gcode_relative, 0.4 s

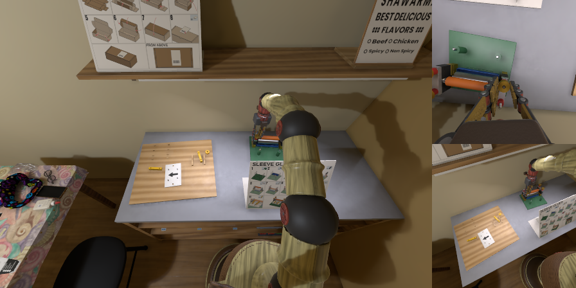R 786 100 136, 1 0 -100, -35 94 0, 27. Base. Camera 56 208 932, 60 14 -79, 22 -98 0

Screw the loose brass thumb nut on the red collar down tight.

G91 G1 X0.6 Y0.4 Z0.0 A-0.4 B0.1 C-0.3 S41.8
